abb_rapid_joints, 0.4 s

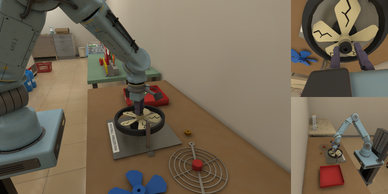R joints 45 39 50 117 -58 52 -122, 501 -68 110, 0 0 -100, 64 77 0, 34. Torso joints 522. Base. Camera 356 -621 429, 28 87 -41, 95 -31 -2
MoveAbsJ [45.4,39.3,50.4,116.6,-57.7,52.2,-122.2], vmax, fine, tool0;
g_MoveTo 34.3;
Set_torso [521.8];
Set_base [0.0,0.0,0.0];

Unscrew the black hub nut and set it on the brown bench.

MoveAbsJ [44.7,38.4,48.9,117.0,-55.4,51.1,-114.6], vmax, fine, tool0;
g_MoveTo 41.9;
Set_base [0.0,-0.1,0.0];
